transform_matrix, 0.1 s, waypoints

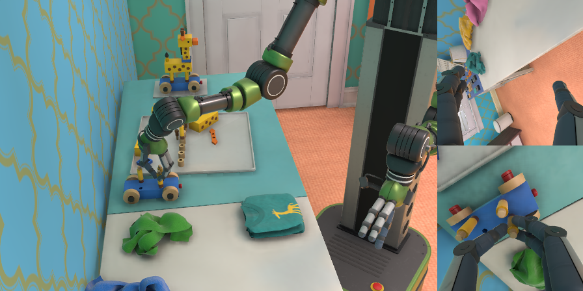R 623 -452 85, -1 4 -100, -29 96 4, 4, tips 0 -10 144, 12 11 146, -12 10 145. L 599 222 178, 75 0 -66, -66 0 -75, 126, tips 0 75 145, 12 -74 147, -12 -74 147. Base. Camera 1478 479 1029, -65 -52 -56, -61 79 -4
right matrix: -0.957 -0.291 -0.009 0.623 -0.291 0.956 0.042 -0.452 -0.004 0.043 -0.999 0.085; gripper: 0.004; thumb: 0.000 -0.010 0.144; index: 0.012 0.011 0.146; middle: -0.012 0.010 0.145
left matrix: -0.001 -0.663 0.748 0.599 -1.000 0.001 -0.001 0.222 0.000 -0.748 -0.663 0.178; gripper: 0.126; thumb: 0.000 0.075 0.145; index: 0.012 -0.074 0.147; middle: -0.012 -0.074 0.147
base: 0.000 0.000 0.000

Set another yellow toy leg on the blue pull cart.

right matrix: -0.957 -0.290 -0.012 0.621 -0.291 0.956 0.044 -0.451 -0.002 0.046 -0.999 0.077; gripper: 0.000; thumb: 0.000 -0.001 0.141; index: 0.012 0.001 0.142; middle: -0.012 0.003 0.143
left matrix: -0.001 -0.664 0.748 0.600 -1.000 0.001 0.000 0.221 -0.001 -0.748 -0.664 0.178
